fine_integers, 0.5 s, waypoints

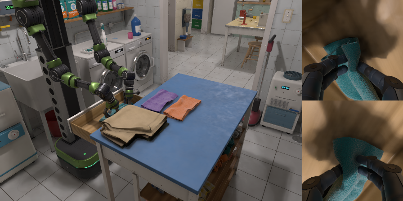R 525 -94 777, -28 1 -96, -77 -59 22, 14, tips 0 -16 144, 12 15 145, -12 15 146. L 525 79 777, -27 0 -96, 78 -59 -22, 15, tips 0 16 144, 12 -16 146, -12 -16 146. Base. Camera 1497 -953 1638, -51 70 -51, 82 57 -3
52468,-9361,77665,26702,-13536,-3890,1427,0,-1629,14421,1152,1469,14535,-1151,1548,14599,52541,7885,77680,-26668,-13616,3699,1459,0,1592,14436,1152,-1565,14608,-1151,-1589,14624,0,0,0

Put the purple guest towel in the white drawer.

54627,-9769,77735,27626,-14005,-1445,3518,0,-2671,14573,1151,2578,14660,-1151,2499,14662,54630,8264,77797,-27573,-14079,1326,3499,0,2695,14556,1152,-2587,14680,-1151,-2580,14692,-6,-25,-1
